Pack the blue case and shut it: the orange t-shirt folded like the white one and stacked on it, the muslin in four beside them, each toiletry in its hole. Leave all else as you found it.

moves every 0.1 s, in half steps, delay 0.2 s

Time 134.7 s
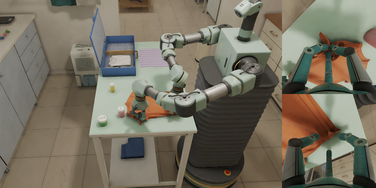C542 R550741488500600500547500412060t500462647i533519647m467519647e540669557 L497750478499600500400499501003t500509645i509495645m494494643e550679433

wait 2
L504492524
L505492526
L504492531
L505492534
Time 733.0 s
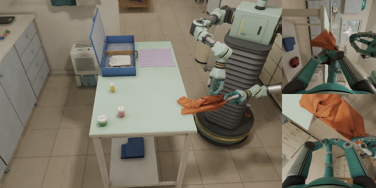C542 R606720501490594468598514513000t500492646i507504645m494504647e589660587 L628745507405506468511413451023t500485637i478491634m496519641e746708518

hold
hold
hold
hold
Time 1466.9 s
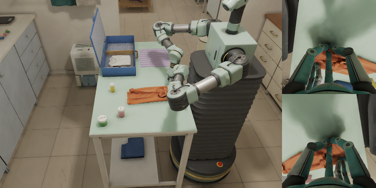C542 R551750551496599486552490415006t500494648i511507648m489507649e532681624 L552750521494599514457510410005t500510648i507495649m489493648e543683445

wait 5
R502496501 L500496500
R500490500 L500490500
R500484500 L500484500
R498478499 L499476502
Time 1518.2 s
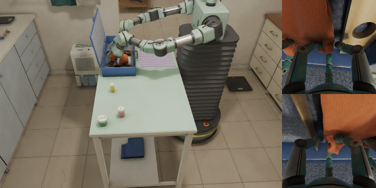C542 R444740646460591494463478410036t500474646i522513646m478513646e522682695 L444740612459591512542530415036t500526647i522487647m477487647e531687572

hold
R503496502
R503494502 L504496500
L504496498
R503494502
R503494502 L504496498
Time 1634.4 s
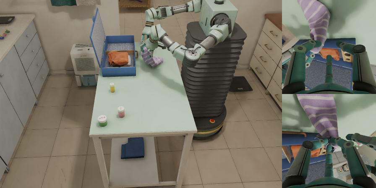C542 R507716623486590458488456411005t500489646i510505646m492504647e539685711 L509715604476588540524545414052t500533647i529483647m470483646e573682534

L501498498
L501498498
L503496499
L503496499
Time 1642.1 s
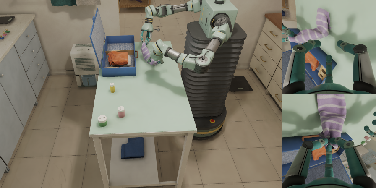C542 R505718645484588456475453415005t500489646i510505646m492504647e543689731 L522724596493578562576544453049t500532647i528483647m472484647e588686525

R498506537498508496500 L521492527480540521500
R498508537496508495500 L521492530480540521500
R497510536 L520492532481540519500
R498508534496506495500 L521492534481540519500
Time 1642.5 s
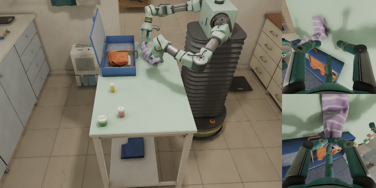C542 R504719651484588456470453417005t500489646i510505646m492504647e544690735 L525723600496584554558546433049t500532647i528483647m472484647e584685527

R498508534497508498500 L519492533480540521500
R498508534498508496500 L521494534480540521500
R498510534498508496500 L518494535480538521500
R499508532498506496500 L518494535483538520500
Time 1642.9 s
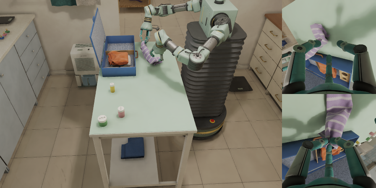C542 R503721656484588454466452419005t500489646i510505646m492504647e546691740 L528723605497589545536543417049t500532647i528483647m472484647e580684529

R499510532498506496500 L518496535483538520500
R498508529497506498500 L517496534484538518500
R499508528496508495500 L517498534484538514500
R500508526496508495500 L514498535486540510500
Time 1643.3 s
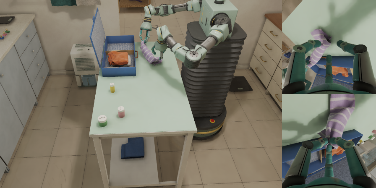C542 R503723661484587454462452421005t500489646i510505646m492504647e548693744 L531722610496593537512537408049t500532647i528483647m472484647e575683533

R500508526496508495500 L511500535488540509500
R500506526498508496500e512514515 L511502535488540509500
R501506524498508496500 L511504535489538507500
R502506523498508496500 L513504536489536507500
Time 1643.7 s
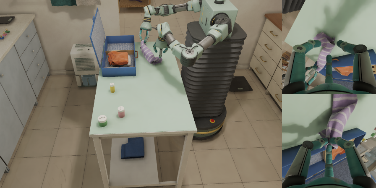C542 R502725665485587453457451424005t500489646i510505646m492504647e551694748 L533723615497595530489530405049t500532647i528483647m472484647e570683538

R501506522496508495500 L511504535489536507500e467508541
R502506520496508495500 L511504535490534508500
R500506519496508495500 L510506537491534506500
R501506517498506496500 L509506534491532506500
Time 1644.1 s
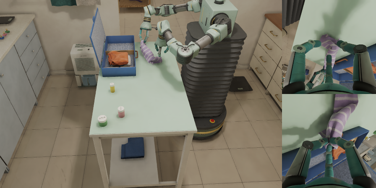C542 R502726669485586452452451427005t500489646i510505646m492504647e553696750 L534724621499597524468523408049t500532647i528483647m472484647e565683544

R501504517498506496500 L508506533491530506500
R502504515498506496500 L509506531492528505500
R502504515 L507506530492526505500
R501504513497506498500 L507506530492526505500
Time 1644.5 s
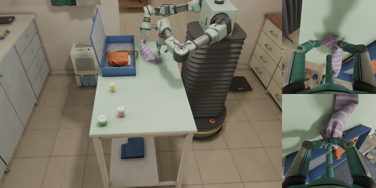C542 R502728672485586451448451430005t500489646i510505646m492504647e554696752 L536725626499598520451517414049t500532647i528483647m472484647e560683550

R501502513 L506506528492524505500
R501502510499506497500 L507506526492522505500
R502502508499504497500 L505504522495520504500
R503502507 L505502515496514502500
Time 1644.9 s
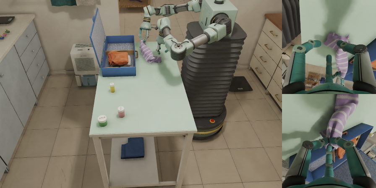C542 R502729674485585450446451432005t500489646i510505646m492504647e556697754 L536727631500599516439512422049t500532647i528483647m472484647e557684555

R502500504
L503498502
hold
hold
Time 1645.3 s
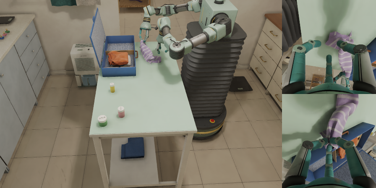C542 R502729675485585450444451433005t500489646i510505646m493504647e556697755 L537728633499599514433510426049t500532647i528483647m472484647e555684559

hold
hold
R502496497 L501498498
L502498497
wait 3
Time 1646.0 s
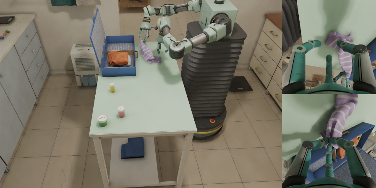C542 R502729675485585450444451433005t500489646i510505646m493504647e556697755 L537728633499599513433510426049t500532647i528483647m472484647e555684559

hold
R503498499
L502502504499500502500t500497499i497502499m504502499
L501508513497500501500t500494498i493505497m508504497
L501518522494500501500t500498499i498502499m503501499
L498524529491500499500t500496500i495503499m505503499
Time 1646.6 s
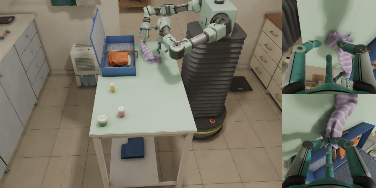C542 R502729675485585450444451433005t500489646i510505646m493504647e556697755 L537728633499599513433509426046t500531646i527484646m473485647e555684559

L498530534490500501500t500502501i502498501m497499501e483520550
L497534538488500500500i502498501m497499501
L498538537488500500500
L498542534487500499500i502499501
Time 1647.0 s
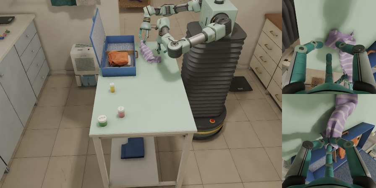C542 R502729675485585450444451433005t500489646i510505646m493504647e556697755 L536732638499600509433506426039t500529646i524486645m477486646e553685564

L498542529487500499500
L497540524
L498538518494500501500
L500536512
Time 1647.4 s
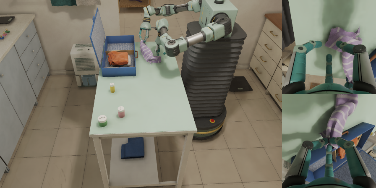C542 R502729675485585450444451433005t500489646i510505646m493504647e556697755 L536739643500600501433501426044t500530646i526485646m474485646e550688573

L500534507
L500530504
L501526503
L502524501
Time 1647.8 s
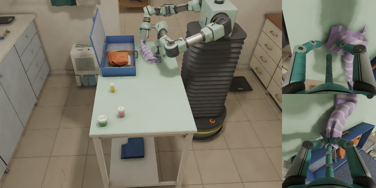C542 R502729675485585450444451433005t500489646i510505646m493504647e556697755 L535746645500600499433500426044t500530646i526485647m474485646e550692577

L503520499e510528504
L501514498
L501510498
L501504498
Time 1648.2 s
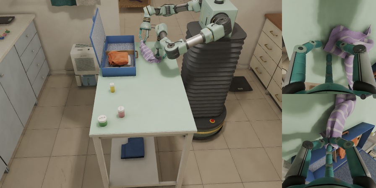C542 R502729675485585450444451433005t500489646i510505646m493504647e556697755 L535750646500600499433500426044t500530646i526485647m474485646e551696578

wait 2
Lt500500501
Lt500497500i497502500m503502500
Lt500496500i496503500m504502500
Lt500495500i496503500
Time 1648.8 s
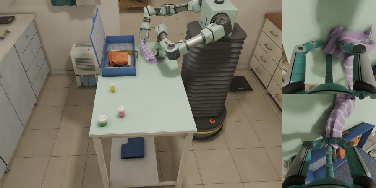C542 R502729675485585450444451433005t500489646i510505646m493504647e556697755 L535751646500600499433499426044t500530646i526485647m474485646e552698578

Lt500496500i496503500m504502500
Lt500495500i496502500m504502500
Lt500495500i496502500
Lt500495500i495502500m504502500
